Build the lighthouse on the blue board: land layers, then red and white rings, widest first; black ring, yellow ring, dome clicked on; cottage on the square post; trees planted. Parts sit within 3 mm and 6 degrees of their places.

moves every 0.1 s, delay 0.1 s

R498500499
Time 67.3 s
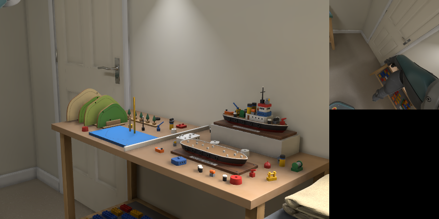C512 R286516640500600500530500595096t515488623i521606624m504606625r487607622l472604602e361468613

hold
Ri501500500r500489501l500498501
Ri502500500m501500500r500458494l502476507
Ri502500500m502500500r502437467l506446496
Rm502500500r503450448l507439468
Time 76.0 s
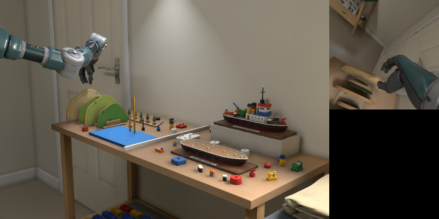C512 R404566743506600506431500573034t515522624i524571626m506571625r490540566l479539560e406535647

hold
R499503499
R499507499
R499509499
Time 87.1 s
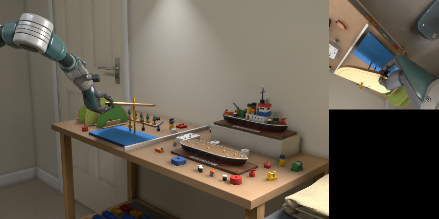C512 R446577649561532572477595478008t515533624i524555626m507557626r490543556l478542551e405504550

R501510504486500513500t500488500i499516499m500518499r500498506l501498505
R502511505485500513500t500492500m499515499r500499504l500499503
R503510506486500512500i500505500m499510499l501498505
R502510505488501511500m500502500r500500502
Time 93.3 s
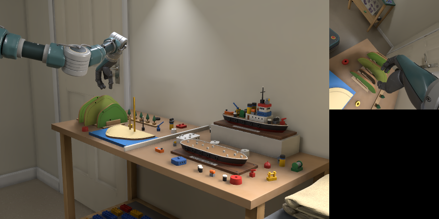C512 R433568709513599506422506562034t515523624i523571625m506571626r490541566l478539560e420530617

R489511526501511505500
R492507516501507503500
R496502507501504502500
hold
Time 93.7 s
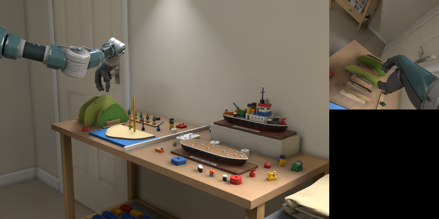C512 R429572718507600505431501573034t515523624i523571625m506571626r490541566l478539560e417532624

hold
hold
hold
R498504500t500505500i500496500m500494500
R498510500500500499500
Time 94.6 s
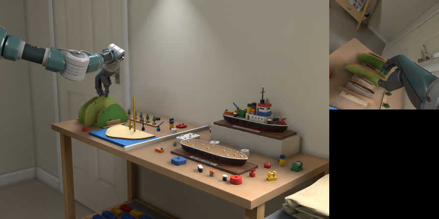C512 R429579718507600506432500573020t515529624i523566625m506563626r490541566l478539560e416535624

R498505500t500504500i500496500m500494500
Rt500505500i500496500m500494500
Rt500505500i500496500m500494499
Rt500505500i500496500m500494499
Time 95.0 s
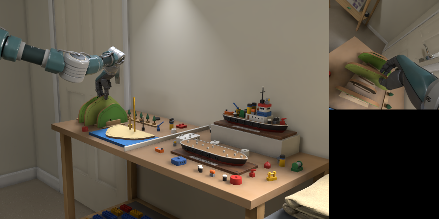C512 R429581719506600506432500573009t515534625i523561625m507555626r490541566l478539560e416537624

Rt500500499i500495500m500499499
Rt500500499i500495500
Ri500495500
Ri500495500
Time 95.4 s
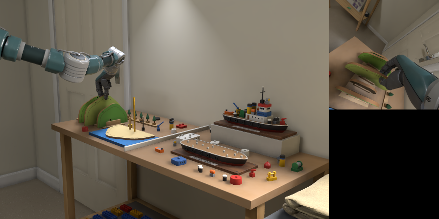C512 R429581719507600506432500573007t515533624i523555625m507555626r490541566l478539560e416537624

Rt501511497i499496498m499495498l501500499
Rt504532486i497487493m498485492r500500497l501500498
Rt507547472i495479488m498478486l501500497
Rt508549467i494475486m499475483r500500497
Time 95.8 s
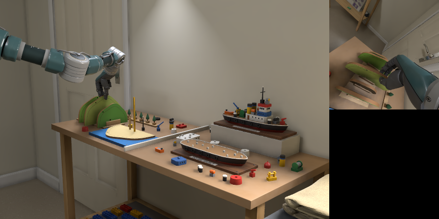C512 R429581719506600506432500573002t515536624i523553625m504553625r490541564l479539558e416537624

Ri494475486r500500497l501500497
Rr500500497
Rr500500497l500500498
R499498500t508547468r500500497l500500498
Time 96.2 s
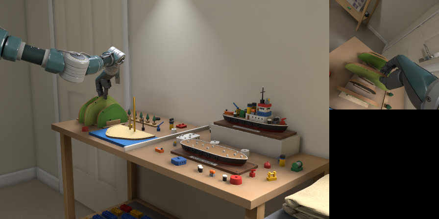C512 R429581719506600507432500573001t515537623i524553625m506553625r490540561l479539555e416537624

R499490500
R499480500r500501497l500501498
R498463499500500499500
R498451499499499497500
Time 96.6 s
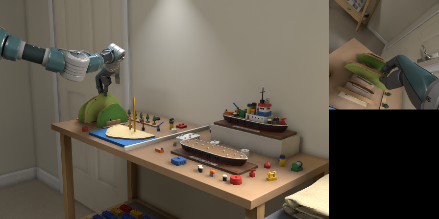C512 R429576719506600507432500573001t515537623i524553625m506553625r490541558l479540553e416536624

R498450498499495493500i494474485r499501499l500501499
R496460497499491488500e505477502
R496473496499489485500
R496480495498489484500r500502499l500501499
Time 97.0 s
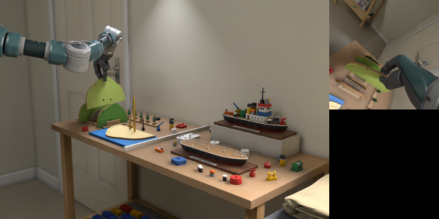C512 R429558718518598507426509567001t515537623i523554625m506553625r490542557l478541552e419527624

R496484495498489484500
R496484495499489484500
R496484494499488484500
R496485494498488484500
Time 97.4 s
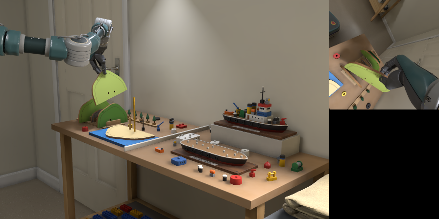C512 R428551716539591510421528555001t515537623i523554625m506553625r490543556l478542551e420522624

R496485495498489484500
R496485495499489484500
R496485494499488483500
R497485494498488483500
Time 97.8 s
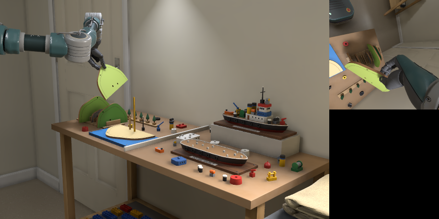C512 R428545714557580517422547541001t515537623i523554625m506553625r490543556l478542551e421518622

R497485495498489484500
R497486494499489484500
R498488491499489484500
R499491487499489484500t507546469
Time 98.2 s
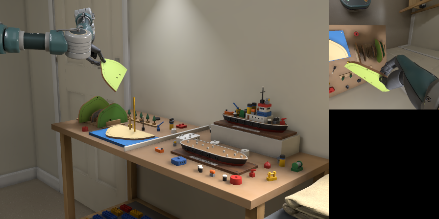C512 R428539712571565527430566528001t515537623i523554625m506553625r490543556l478542551e421515620

R501496483498488484500
R503501478498488483500
R506507471499489483500
R508512466499489484500
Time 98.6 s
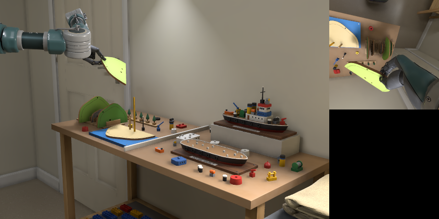C512 R430538704579547538444581516001t515537623i523554625m506553625r490543556l478542551e423514612

R510517460499489484500
R512522456498488484500
R514524453498489484500
R514525452499489484500
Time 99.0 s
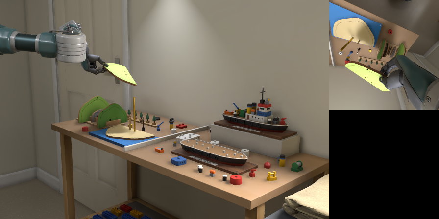C512 R436545688581529551462592507001t515537623i523554625m506553625r490543556l478542551e422516591

R514525451499489483500
R514525451499488483500
R514525452498488484500
R514525452498489484500
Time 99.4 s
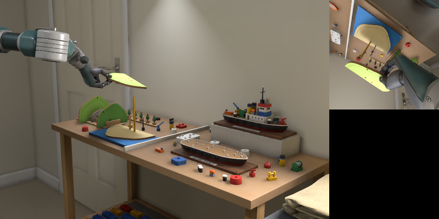C512 R443555669577511563484599502001t515537623i523554625m506553625r490543556l478542551e414514564

R512523458499490486500
R509521466499491488500
R505518480
R501516492500498497500
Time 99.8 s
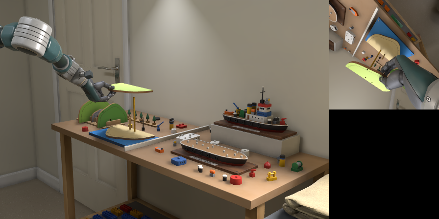C512 R448564653568498573503600499001t515537623i523554625m506553625r490543556l478542551e404506549

R499510499t506546469
hold
hold
hold
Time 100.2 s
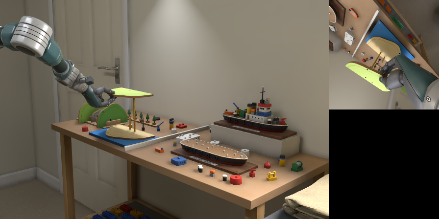C512 R448568652568498574504600500001t515537623i523554625m506553625r490543556l478542551e404506548

hold
hold
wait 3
R498503499500499499500
R498507497
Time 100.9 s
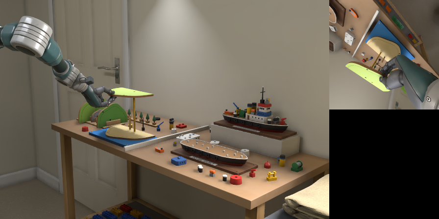C512 R448568652568498573504600500001t515537623i523554625m506553625r490543556l478542551e404506548

R498510497499499500500
R498510499
R498508501499500501500
R498506501499500503500
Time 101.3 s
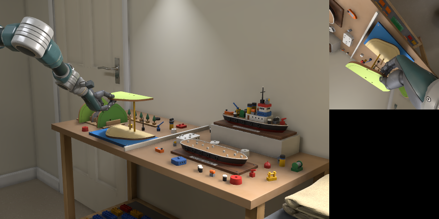C512 R448572652567498574504600499001t515537623i523554625m506553625r490543556l478542551e404507549

hold
R499500500
Rt505546470
hold
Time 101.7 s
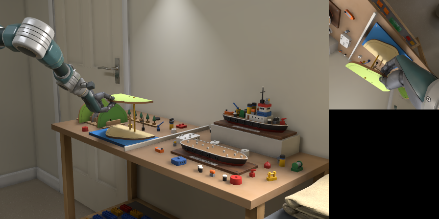C512 R448574652567501574501600498001t515537623i523554625m506553625r490543556l478542551e405507550

R499499500499500500500t503537480i496479489m498480487
R499499500498500502500t501514495i499493497m500493496
R499499500496501504500t500499500i500501500m500501500
R499500499492501507500
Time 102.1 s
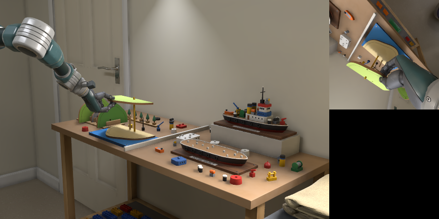C512 R448574652567504574499600495003t515536624i523554625m507553625r490543556l478542551e405507550

R499502500488500510500t500499499i500502500m499502500
R500504501487500512500t500499500i500502500m500502500
R500506502486500513500t500496500i500506500m500506500r500499501l500499501
R500507502486500513500t500491500i500511500m500513499r500499502
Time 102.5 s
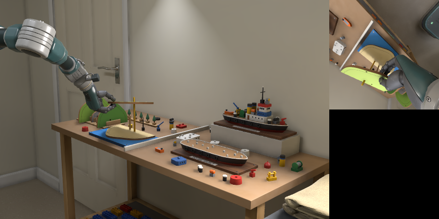C512 R448576652565526572485597479008t515534624i523557625m506557625r490543556l478542551e406508551

R500508502486500513500t500489500i500513500m500516499r500498506l501498505
R501510503486500513500i500510500m500511500r500499504l501499504
R501512504486501513500t500496501m500504501r500499506l501499506
R502512505487501513500i501502500m500499501r500499505
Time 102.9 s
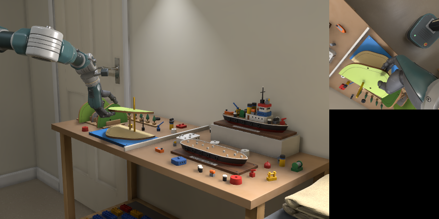C512 R449581652557552564468586460034t515523624i523571625m506573625r490541561l478540555e410512557

R502510504489500511500r500498503l500499503e512508522
R501507503492500508500r500500502
R500504502494500505500i500499500r500500501l500500501
hold
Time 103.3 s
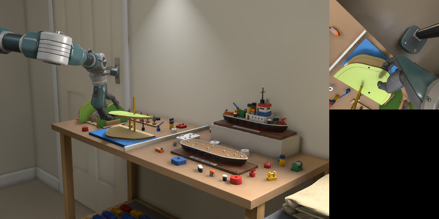C512 R449586654549568555456573448035t515522625i524572625m506572626r490540565l478539559e415516566

hold
hold
hold
Ri499498500m500499499
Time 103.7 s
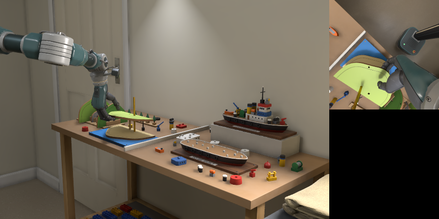C512 R450587654548569554456572447035t515522625i524573626m506572626r490540566l478539559e416517568

hold
Ri499496499m500499499
hold
hold
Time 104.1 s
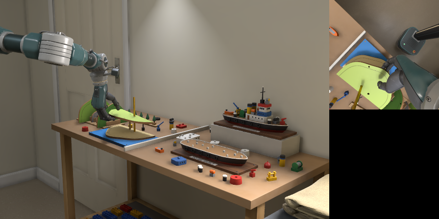C512 R449587654548569554456572447035t515522625i523572626m506571625r490540566l478539559e416517568

R499502500i500497500m500500501
R499506499i500496500
R499511499
R499515500499500500500
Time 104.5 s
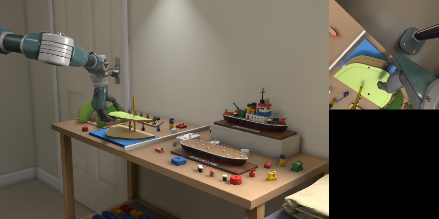C512 R450588654548569554456572447033t515522625i523570625m506571626r490540566l478539559e416517568

R499520500499500501500i501500500
R498523500498500502500
R498521499i500501500
R498515500
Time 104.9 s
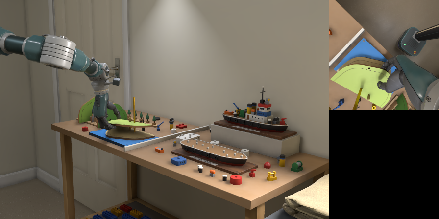C512 R450597654547571552454570445033t515522625i524570625m506571626r490540566l478539559e416520571

R499507499i500501500
hold
R499499500
Ri500500499
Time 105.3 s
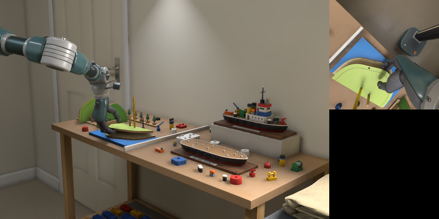C512 R450600654547571552454570445035t515522625i524572626m506572626r490540566l478539559e417521572

hold
Ri499498499m500499499
hold
Ri499496500
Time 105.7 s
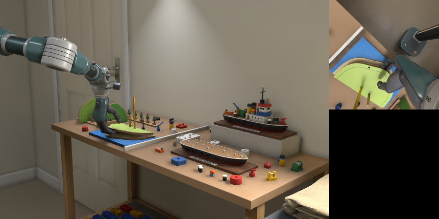C512 R450601654547571552454570445036t515522625i524573625m506572626r490540566l478539559e417521572

Rm500498499
R497500500
R496501499i500496500
R495501497
R493500496i500497500
R492500494
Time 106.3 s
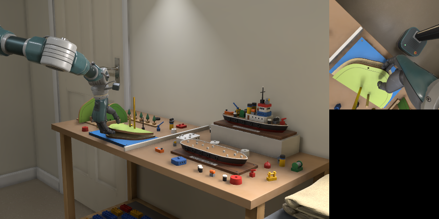C512 R449601653547571552454570445034t515522625i524571626m506571625r490540566l478539559e417521571

R490499493i500498499
R488496492500501501500m500501501
R487491492500502502500i500501500
R490478495500507504500i500503501
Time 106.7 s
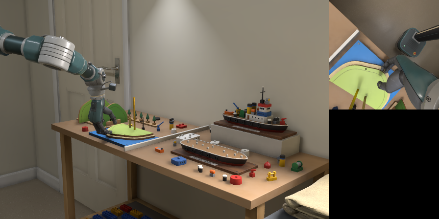C512 R446601651547572552454570445032t515522625i524568625m506571625r490540566l478539559e416520569

R493465500501513507500
R494458504501517509500
R494457507501518509500
R492463515501518509500
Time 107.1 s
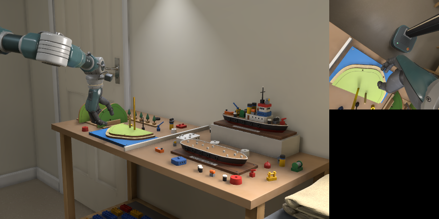C512 R442589649548575545440565454034t515522625i524571626m506572626r490540566l478539559e415517566

R491471524501517510500
R491480535501517510500e512503529
R490486542501518509500e513505537
R489489545501518509500
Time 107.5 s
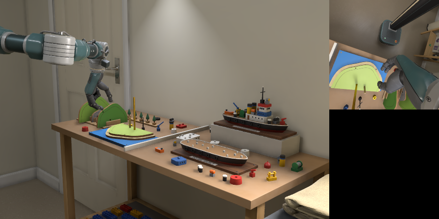C512 R439576658546582534422556472034t515522625i524571626m506572626r490540566l478539559e418517574

R489490545502518509500
R490489544502518509500
R489489544502518509500
R489489545502517509500
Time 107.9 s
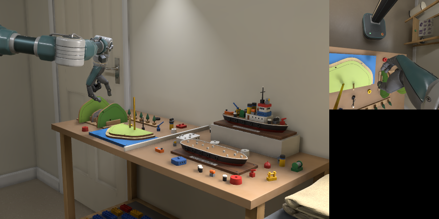C512 R435572676542588524411544495034t515522625i524571626m506572626r490540566l478539559e422520591

R489489545502517509500
R490489544501518509500
R490489544502518509500e499498537
R489491543502517509500e497499535
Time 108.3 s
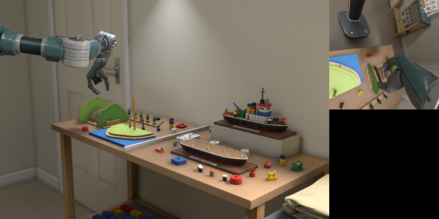C512 R430568694534593515407531519034t515522625i524571626m506572626r490540566l478539559e422522607

R488495541502517509500
R488500539502518509500
R488504537502518509500
R487509534502518509500
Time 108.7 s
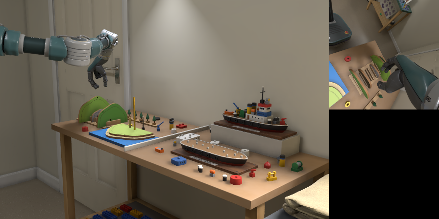C512 R426566712524597509412518543034t515522625i524571626m506572626r490540566l478539559e420522621

R486513532502517509500
R486516529502516508500
R487515526501515508500
R490511519501512506500
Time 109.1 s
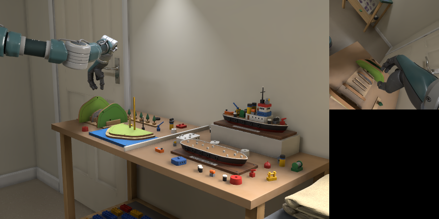C512 R420571725512599506423506564034t515522625i524571626m506572626r490540566l478539559e417527630

R493507511501507503500
R497503505501503501500
hold
hold
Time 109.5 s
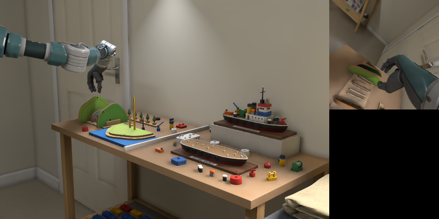C512 R417575731507600505431501573034t515522625i524571626m506572626r490540566l478539559e415529634

R498499499
hold
hold
hold
R498505500t500506500i500494500m500494500e499500501
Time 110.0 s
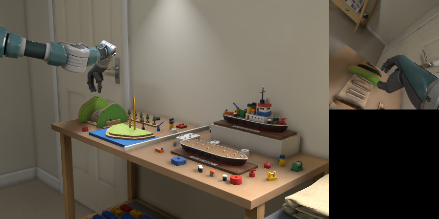C512 R417575731507600506431500573034t515522625i524571626m506572626r490540566l478539559e415529634

R497511501500501500500e498503501
R497518501t500506500i500494500m500494500e497507502
R497521500t500505500i500494500m500494500
R498518500t500505500i500494500m500494500
